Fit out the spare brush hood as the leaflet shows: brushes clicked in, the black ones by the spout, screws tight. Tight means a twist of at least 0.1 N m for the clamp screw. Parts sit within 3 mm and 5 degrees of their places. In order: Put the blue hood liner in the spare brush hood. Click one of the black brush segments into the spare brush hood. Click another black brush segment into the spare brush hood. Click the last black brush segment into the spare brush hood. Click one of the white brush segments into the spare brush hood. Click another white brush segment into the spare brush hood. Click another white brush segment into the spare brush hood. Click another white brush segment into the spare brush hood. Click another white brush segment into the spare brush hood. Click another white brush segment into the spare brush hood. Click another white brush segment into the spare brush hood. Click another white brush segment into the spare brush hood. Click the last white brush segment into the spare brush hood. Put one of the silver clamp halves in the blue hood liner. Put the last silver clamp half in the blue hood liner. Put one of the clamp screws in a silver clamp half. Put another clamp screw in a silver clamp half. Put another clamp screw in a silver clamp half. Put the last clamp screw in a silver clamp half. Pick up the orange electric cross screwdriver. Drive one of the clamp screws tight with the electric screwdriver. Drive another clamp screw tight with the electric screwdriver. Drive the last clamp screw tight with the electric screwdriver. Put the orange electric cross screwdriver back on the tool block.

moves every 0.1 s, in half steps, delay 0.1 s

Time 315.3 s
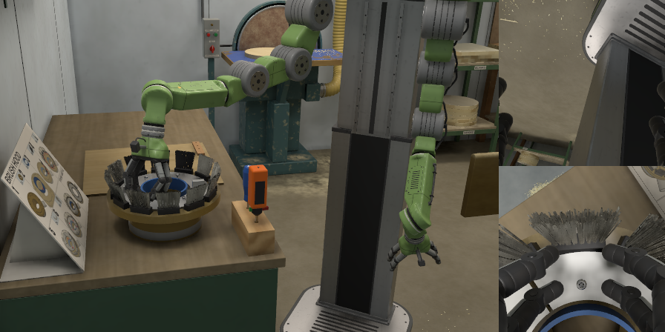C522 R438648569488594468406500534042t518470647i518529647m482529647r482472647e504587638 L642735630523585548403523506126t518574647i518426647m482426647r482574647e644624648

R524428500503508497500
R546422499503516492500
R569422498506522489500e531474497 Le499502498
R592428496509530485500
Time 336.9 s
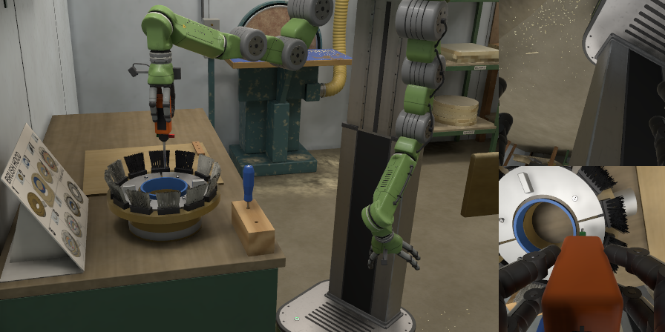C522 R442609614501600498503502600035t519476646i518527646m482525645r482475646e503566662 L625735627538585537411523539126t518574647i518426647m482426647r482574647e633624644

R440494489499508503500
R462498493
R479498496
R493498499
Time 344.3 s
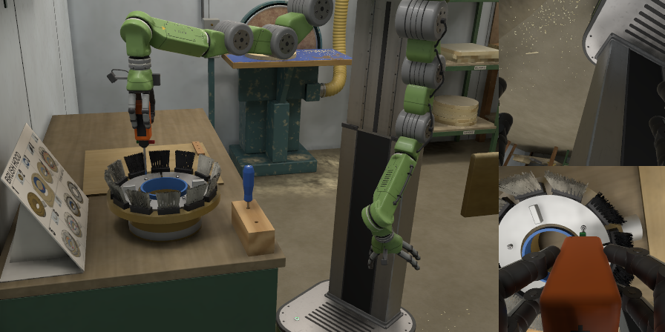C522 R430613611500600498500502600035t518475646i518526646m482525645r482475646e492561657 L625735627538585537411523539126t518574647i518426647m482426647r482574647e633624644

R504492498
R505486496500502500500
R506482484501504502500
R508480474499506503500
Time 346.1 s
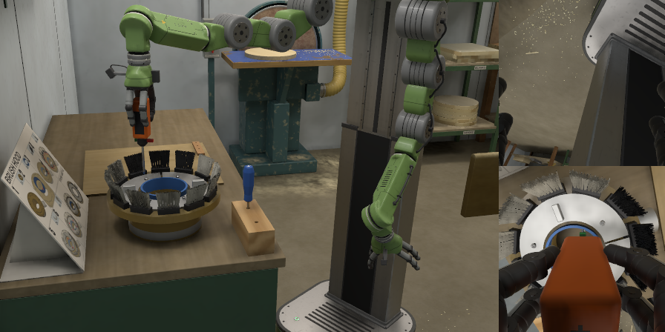C522 R432609601499600498507502600035t518475646i518526646m482525645r482475646e492555652 L625735627538585537411523539126t518574647i518426647m482426647r482574647e633624644

B502504500
B508514500
B516528500
B522539500
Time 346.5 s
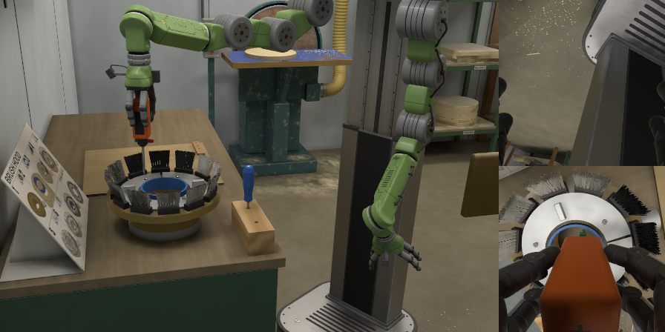C522 R432608599499600497508503600035t518475646i518526646m482525645r482475646e493555649 L626734624538585537411524539126t518574647i518426647m482426647r482574647e634624641

B525545500
B525544500
R504496500 B521537500
B513524500
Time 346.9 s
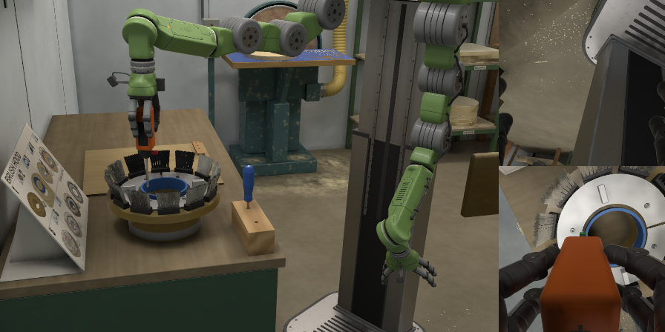C522 R439608576499600498507502600035t518475646i518526646m482525645r482475646e498555629 L631735602538585538411523539126t518574647i518426647m482426647r482574647e638624622

B505509500
hold
hold
hold
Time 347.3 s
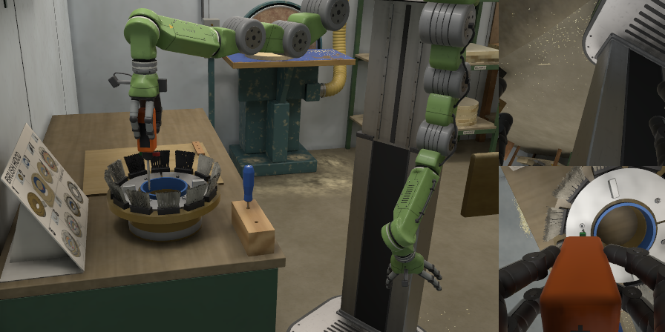C522 R440608574499600497508503600035t518475646i518526646m482525645r482475646e500555622 L633734599538585537411523538126t518574647i518426647m482426647r482574647e640624615

hold
hold
hold
hold
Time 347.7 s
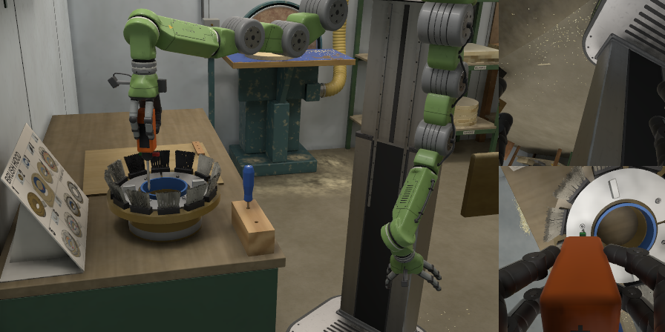C522 R440608573499600498507502600035t518475646i518526646m482525645r482475646e500555622 L633735599538585537411523539126t518574647i518426647m482426647r482574647e640624615

hold
hold
R498502495
R499502492
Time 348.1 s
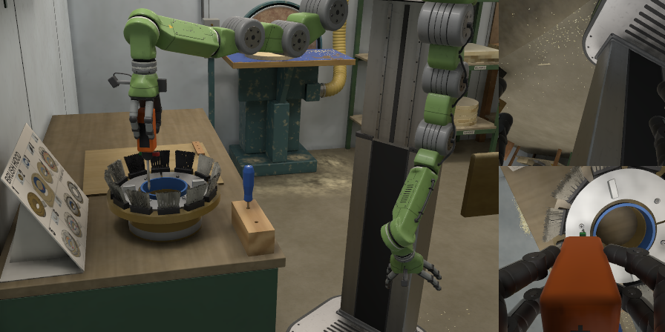C522 R440608574499600497507503600035t518475646i518526646m482525645r482475646e500555622 L632734599538585537411523539126t518574647i518426647m482426647r482574647e640624615

R499502492
R499504492
R497504493
hold
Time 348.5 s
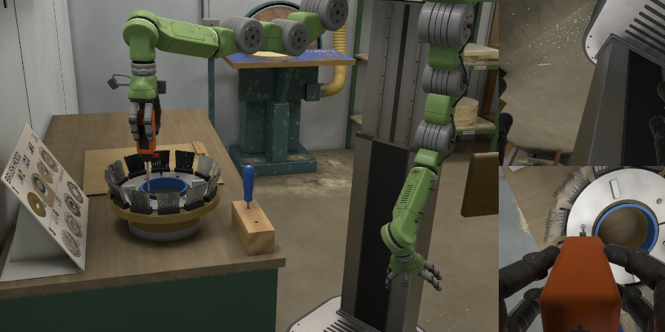C522 R440609573499600498507503600035t518475646i518526646m482525645r482475646e500554622 L633735599538585537411523539126t518574647i518426647m482426647r482574647e640624615

R498502495
hold
hold
hold
hold
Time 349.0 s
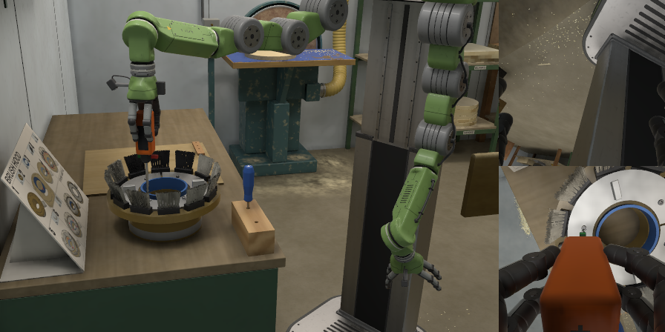C522 R439609572499600498507503600035t518475646i518526646m482525645r482475646e499554621 L633735599538585537411523539126t518574647i518426647m482426647r482574647e640624615

R499500498
R499504498
R499514498
R498520496
R500522496
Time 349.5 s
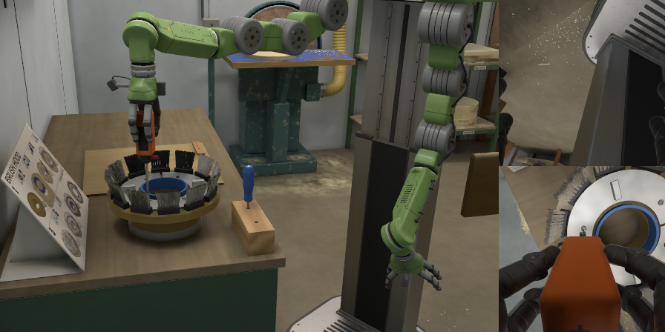C522 R439610573499600497507503600035t518475646i518526646m482525645r482475646e499555622 L633735599538585537411523539126t518574647i518426647m482426647r482574647e640624615

R500520496
R501520497
R498518496
R498520496500502500500
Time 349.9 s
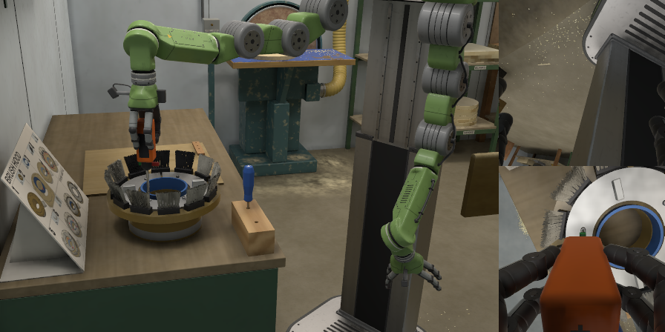C522 R439615573499600497507503600035t518475646i518526646m482525645r482475646e500558622 L633735599538585537411523539126t518574647i518426647m482426647r482574647e640624615

R499522498
R498524496
hold
hold
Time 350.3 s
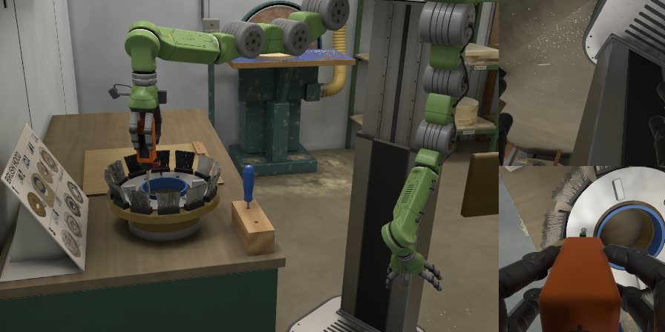C522 R439615573498600497508503600035t518475646i518526646m482525645r482475646e499558622 L633735599538585537411523539126t518574647i518426647m482426647r482574647e640624615

hold
hold
hold
hold
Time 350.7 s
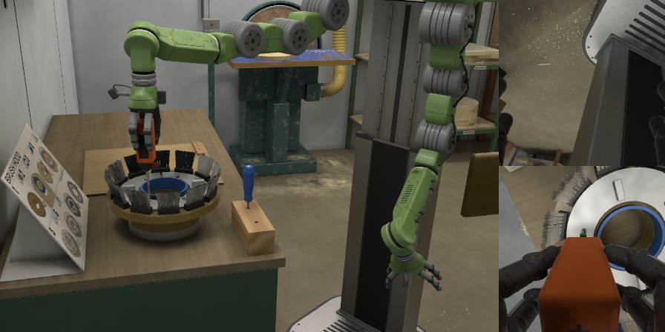C522 R439615573498600497508503600035t518475646i518526646m482525645r482475646e499557622 L633735599538585537411523539126t518574647i518426647m482426647r482574647e640624614

hold
R498524496
hold
hold
